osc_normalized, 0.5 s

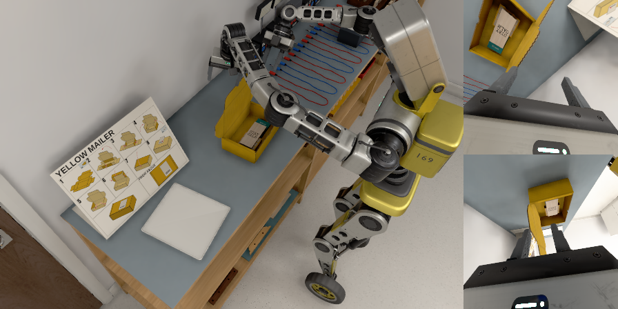R 566 -138 214, -1 66 -75, -100 -2 0, 40. L 625 103 297, 21 0 -98, 88 44 19, 90. Base. Camera 70 925 1184, 32 -50 -80, -85 -53 0

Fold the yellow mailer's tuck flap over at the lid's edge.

[0.000, 0.000, 0.000, 0.000, 0.000, 0.000, 0.26, -0.155, -0.061, -0.123, 0.048, 0.151, -0.294, -0.64, 0.000, 0.000, 0.000]
